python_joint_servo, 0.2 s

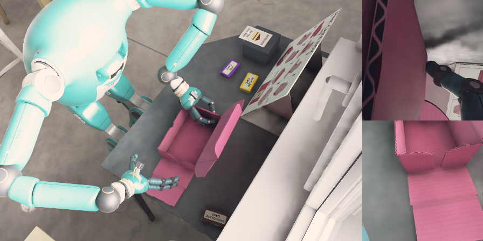R joints 61 90 -40 101 139 -58 11, 490 -241 77, 4 79 -62, 100 -5 1, 126, tips 0 -87 138, 12 86 139, -12 86 139. L joints 124 42 -115 124 22 -82 39, 546 46 26, 82 -7 -57, 7 100 -2, 6, tips 0 11 144, 12 -12 146, -12 -11 146. Torso joints 344. Base. Camera 915 -529 1185, -35 38 -86, 84 53 -11
right.servo_j([1.060, 1.565, -0.699, 1.759, 2.433, -1.018, 0.187])
right.gripper.move(0.126)
right.move_thumb(0.000, -0.087, 0.138)
right.move_index(0.012, 0.086, 0.139)
right.move_middle(-0.012, 0.086, 0.139)
left.servo_j([2.158, 0.740, -2.001, 2.164, 0.385, -1.428, 0.681])
left.gripper.move(0.006)
left.move_thumb(0.000, 0.011, 0.144)
left.move_index(0.012, -0.012, 0.146)
left.move_middle(-0.012, -0.011, 0.146)
torso.move(0.344)
base.move(0.000, 0.000, 0.000)

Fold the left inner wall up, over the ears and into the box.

right.servo_j([1.063, 1.562, -0.699, 1.754, 2.432, -1.022, 0.188])
right.move_thumb(0.000, -0.088, 0.138)
left.servo_j([2.128, 0.697, -2.016, 2.135, 0.358, -1.475, 0.703])
left.gripper.move(0.000)
left.move_thumb(0.000, 0.006, 0.142)
left.move_index(0.012, -0.009, 0.145)
left.move_middle(-0.012, -0.007, 0.144)
